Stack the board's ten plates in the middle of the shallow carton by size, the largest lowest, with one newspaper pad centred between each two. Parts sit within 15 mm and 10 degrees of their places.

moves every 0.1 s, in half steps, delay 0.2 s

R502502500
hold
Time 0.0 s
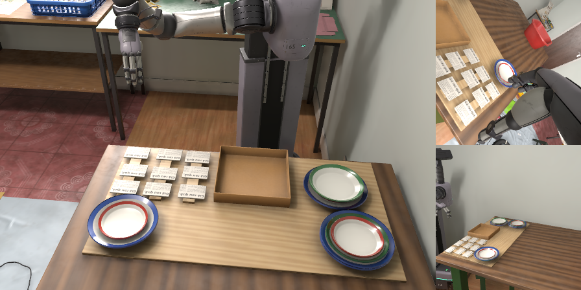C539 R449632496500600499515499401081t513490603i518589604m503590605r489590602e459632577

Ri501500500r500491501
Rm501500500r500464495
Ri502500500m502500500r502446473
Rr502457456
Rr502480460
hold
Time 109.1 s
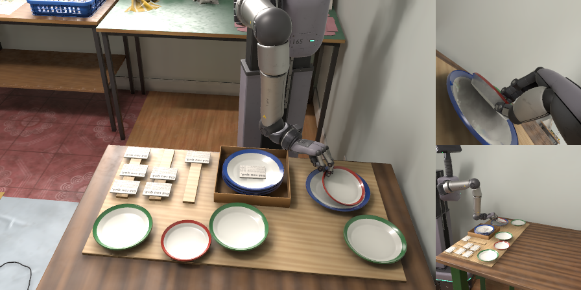C539 R578682452550573452552431450000t513531603i519542605m506541605r492534548e535593480

R481470475497536496500t501512495r500501499
R474480458500542498500
R469488447500544498500
R465494437498544500500
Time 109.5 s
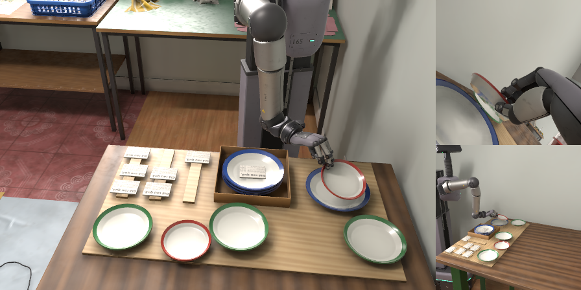C539 R575674450546567442542426448000t513531603i519542605m504541605r492535547e532591480

R463500436500546500500
R463504436500546500500
R463510436500546500500
R465514435500544500500
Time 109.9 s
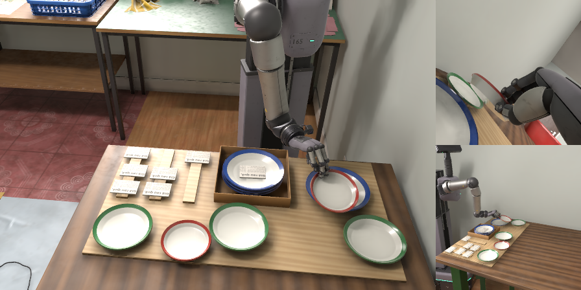C539 R569673439530567432527426439000t513531603i519542605m504541605r492536547e529590480

R469518443500544500500
R475518454498544500500t501511496r500501500
R484516470498538500500
hold
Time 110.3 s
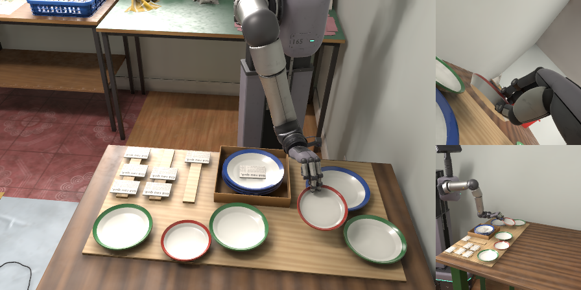C539 R562675428512567427510426434000t513531603i519542605m504541605r492536547e528594479

hold
hold
hold
hold
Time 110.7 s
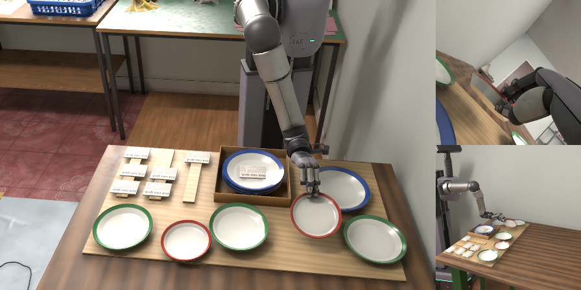C539 R560677425502567425501425433000t513531603i519542605m504541604r492537547e529597479

hold
hold
Rt501511497m501491494
hold
hold
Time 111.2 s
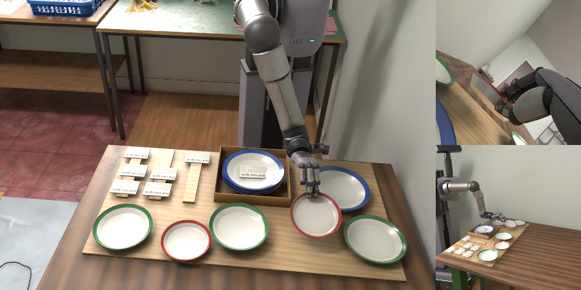C539 R560677425502567425501425433000t513531603i519542605m503541604r492537547e529597479

R500514498
R497526496
R497538496
R500542498502500502500
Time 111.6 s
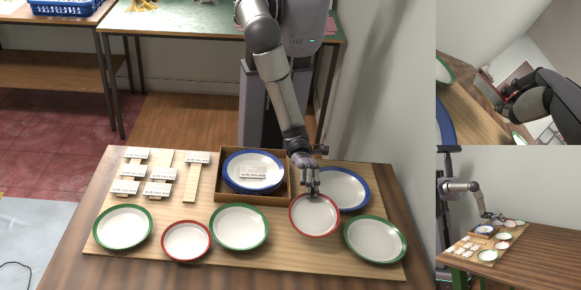C539 R560677425502567426501425433000t513530603i519542605m502540604r492537547e529598479

R500544502515500501500
R501542506527500501500
R499534504537502501500
R499526504541500500500
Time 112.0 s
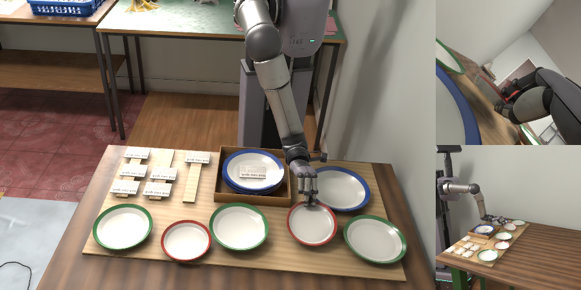C539 R560685425502570428502428430000t513530603i519542605m502540604r492537547e530603478

R500520502541500502500t500513495i498491496
R500518500543500500500t500510497i499494498
R502516500543500502500t500504499i500499499m501498499
R502514498541500500500t501500500i500502500m500501500
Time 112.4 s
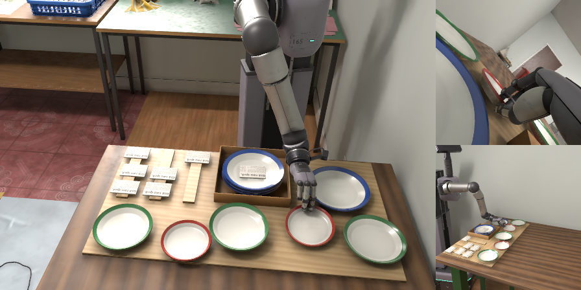C539 R560689426501584446502446416000t512529604i518541604m502539603r492537547e529599479

R502508498529500501500t500499499i500504500m499503500
Rt500498499i500504500m499504500
Rt500497500i500505501m498505501
Rt500497500i500508501m499508501r500499502
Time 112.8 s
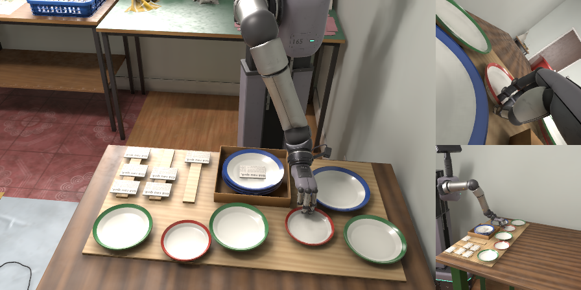C539 R560692426501594465502465406003t513526604i519543604m502541603r492537547e527594479

Rt500498500
hold
R499502504
R498500509t500501500i501501500m502502501r500499503
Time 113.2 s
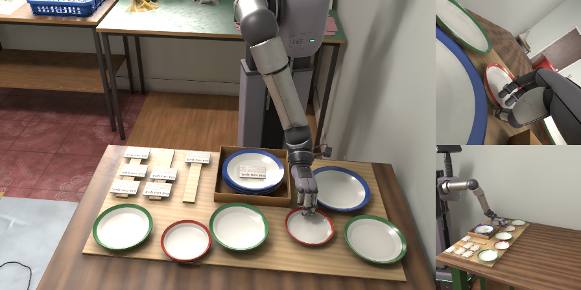C539 R560692426501594466502466406014t512523604i519551605m501549604r492536549e527593479

R496480511t500502501i501501500m503503501r500499504
R498448511r500499504
R503432516500494500500i501501500m502502500r500499504
R510442533500482500500i500501500
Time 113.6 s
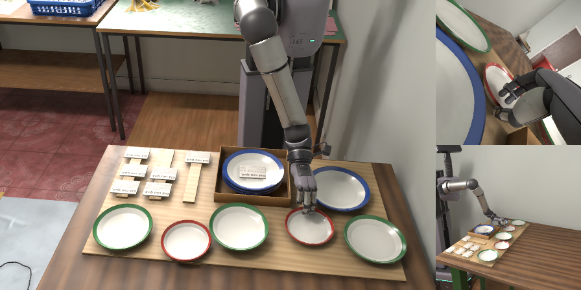C539 R559690427501594466502466406015t512524604i519552605m503552605r492535552e527593480

R519462555500472500500m501501500
R527478578500466500500
R535488595498464498500e481484508
R539496607491464498500e488500500
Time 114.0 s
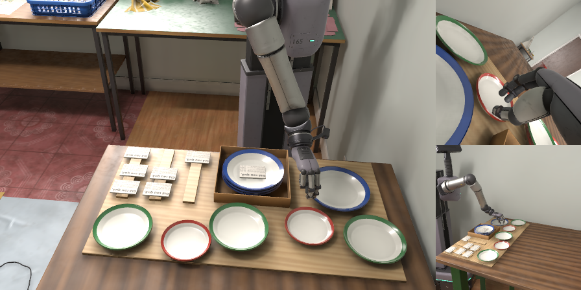C539 R561681433504594466511466407016t513525605i520553605m505553605r492534555e524583482

R540504610485464495500e495520493
R540512610482464493500e506534487
R535518599482464491500
R530520582482464491500
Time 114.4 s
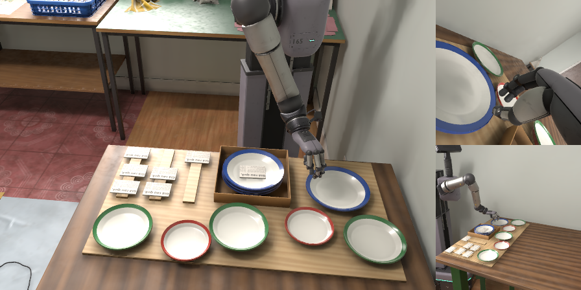C539 R568680450513592462530460413016t513525605i519553605m505553605r492534555e522582483

R519516557486470492500
R510510533
hold
hold
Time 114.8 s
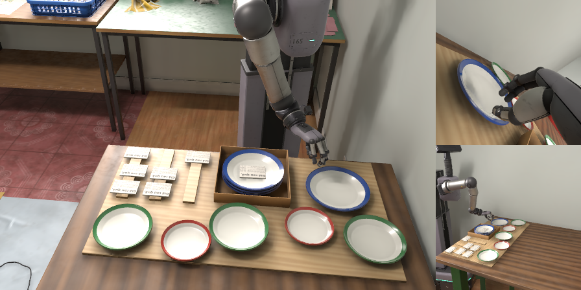C539 R573682463524587457544451425016t513525605i519553605m505553605r492534555e524589480

hold
hold
R502524500
R502544500
R502554498
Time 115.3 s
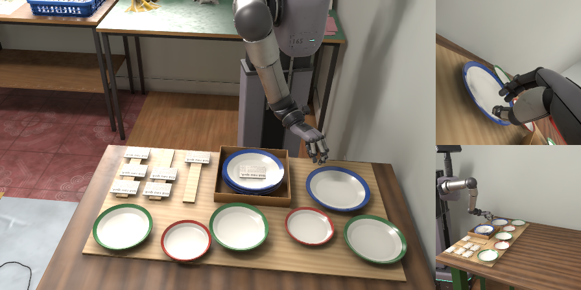C539 R573682464525587457545450426016t513525605i519553605m505553605r492534555e524590480

R503548495
R504534491
R510522488t500505500i500497501m501497501
R511512486t500506500m501496501
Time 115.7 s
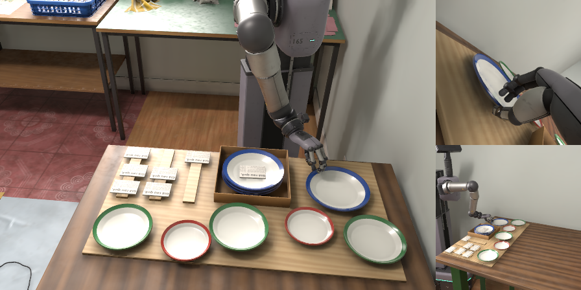C539 R573690463525587457545450425016t513525605i519553605m505553605r492534555e525596479

R511508484t500506500i500495500m500495500
R508504488t500506500i500493500m500494500
Rt500505500i500494500m500494500
R502502498t500500499i500493499m500499499
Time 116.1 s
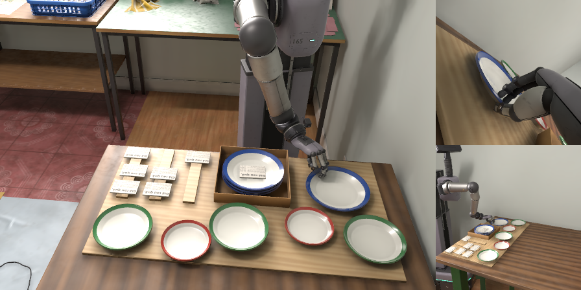C539 R575692461526587457545450426006t513530605i520549606m505549606r492534555e527599479

Rt501511496i499495498m499495497
Rt502521491i498492496m499491494r500500498
Rt503528487i497489494m499488493
R500502500500498500500t503526488r500500497
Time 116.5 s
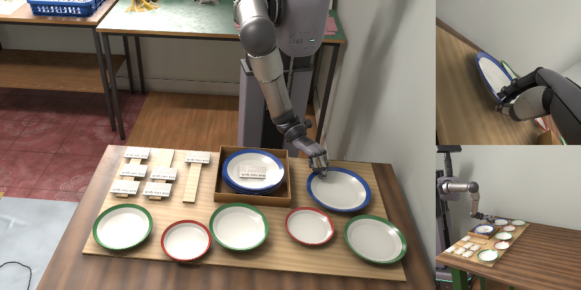C539 R575692460526587457545450426003t513531605i520545606m505547605r492534555e527599479

Rt503524489m499487494
R500504500r500500498
Rr500500498
hold
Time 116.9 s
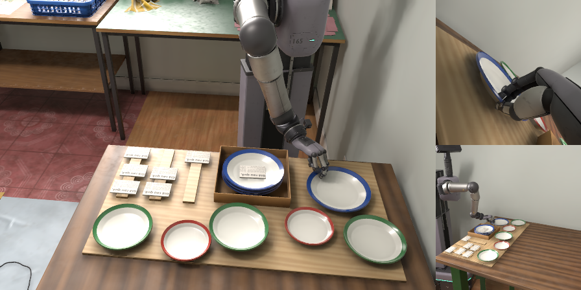C539 R575692460526586457545449427001t513533604i519545605m505548605r492534552e527599479

Rr500500498
R500500502495500495500
R500494502481500487500r500501498
R498486502470500481500
R500478502463500477500
R502468500459502475500
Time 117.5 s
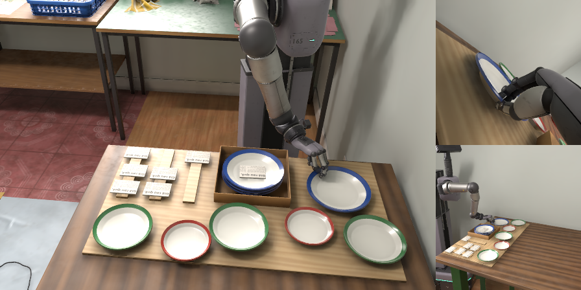C539 R575691460529584453544445429000t513534604i519545605m505547605r492534549e527600478

R504462497458502473500i498489495r500501499
R505454493461500475500
R508448488465500478500
R500442492475500485500t503519490i497487494m499487492e488492500
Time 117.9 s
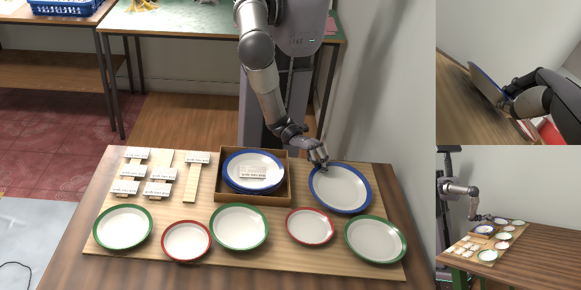C539 R576686460538567436535425443000t513536603i520545605m505546605r492535548e527608478

R489438496484500491500e462476501
R464432505
R438424514e397440516
R415424523498498498500e370440531
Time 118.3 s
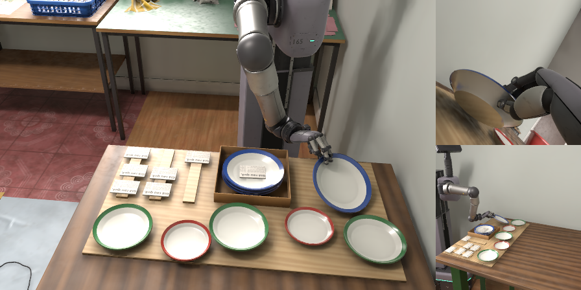C539 R576676458544552427527414456000t512537603i520546605m502547606r492536547e525608478

R397430526e370436542
R388444530e387436548
R382456531500498500500t503518492e394442561
R378472532500498500500e401452566
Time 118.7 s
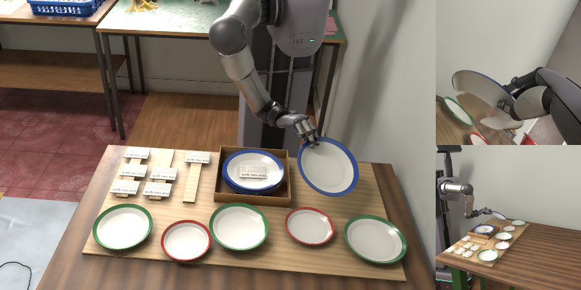C539 R563663460545550426526414457000t512536603i520546605m501546605r492536547e506598482

R374484531e418460563
R372500531500498498500e425476563
R374514531i496487494m503486492e434492558
R389528528500498500500e435512555
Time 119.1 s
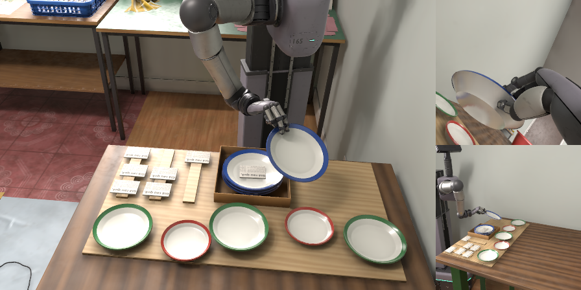C539 R543657466546550427527414457000t512536603i520545605m501546605r492536547e490588492

R417540522e445528543
R450538514
R475528507
hold
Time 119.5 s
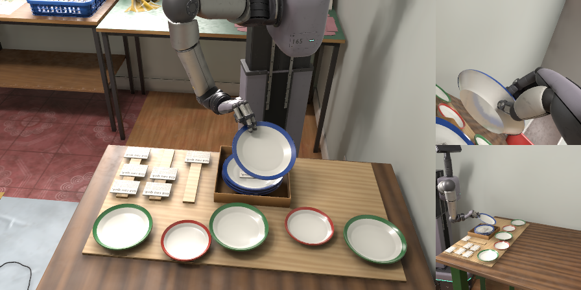C539 R524660470547550427527414458000t511536603i516546605m502545605r492536547e479588501

R498504502498500500500
hold
hold
R502516502
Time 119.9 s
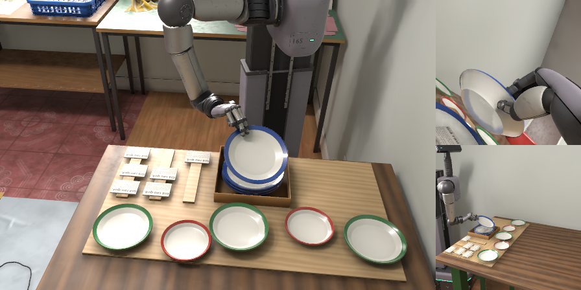C539 R521663471547550427527414458000t511536603i516546605m502544605r492536547e477591503

R502530502t502518492m502488492
R502542502
R500546502500500500500
R499548506512500508500m500489493
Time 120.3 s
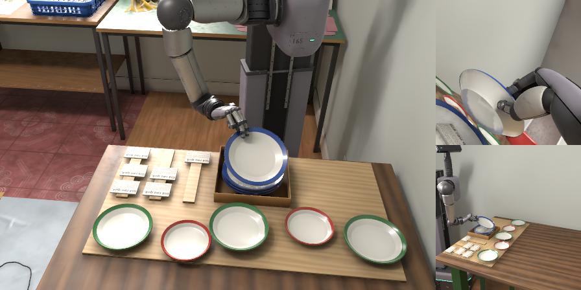C539 R521666471547550427527413458000t511536603i516546605m504545605r492536547e476593503

R498550509526500517500
R496544509537500523500
R498538509542500527500t501514495i501488495m500491495
R497530507542500529500t500505498i501497499m500497498
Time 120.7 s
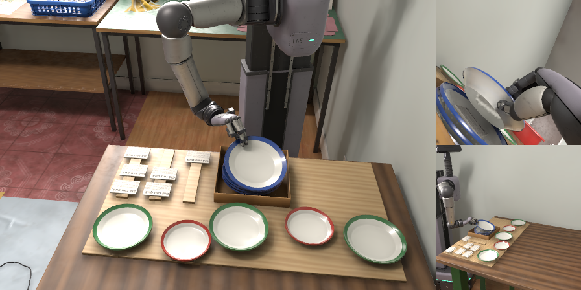C539 R521674472544558432532419451000t511536603i516546605m504545605r492536547e476598502

R499524504540500527500t500500499i499502500m500501500
R500516502528500519500t500500499i498504500m500503500
R500508500516500511500t500499499i499504500m500504500
Rt500498499i499505500m500504500
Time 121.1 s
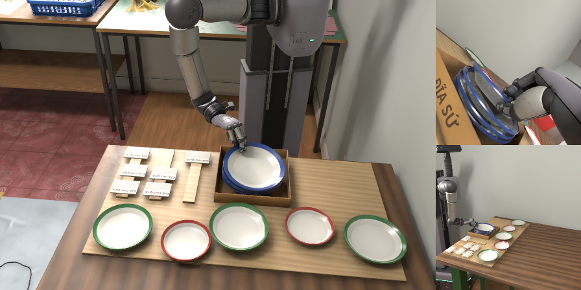C539 R520680474534579448543438434001t511532604i516546605m505546605r492536547e482590498

Rt501494500i501505500m500506500r500499504
Rt501494501i503504501
Rt502494501r500499505
Rr500499505
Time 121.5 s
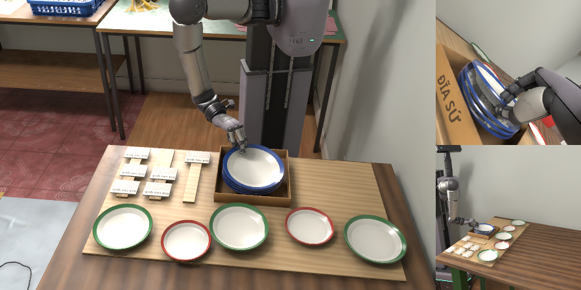C539 R520681474531582452545443431012t512527604i516551605m505552605r492535549e485587497

Ri502500500
R504502499
hold
hold
